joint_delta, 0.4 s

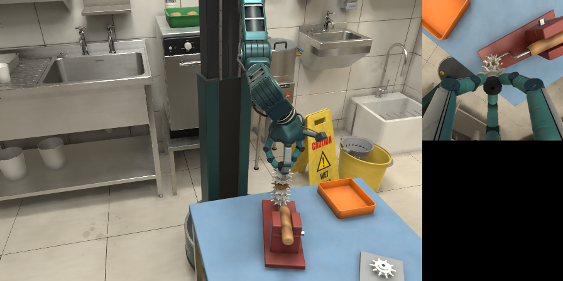R joints 23 50 45 38 -111 72, 596 -147 1029, 0 0 -100, 7 -100 0, 25, tips 0 -21 152, 18 11 152, -17 10 152. Torso joints 830. Base. Camera 1274 -640 1591, -80 33 -50, 39 92 -2

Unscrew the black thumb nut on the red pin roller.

R501490522507507532503t500498500i502501500m499501500 B500500500
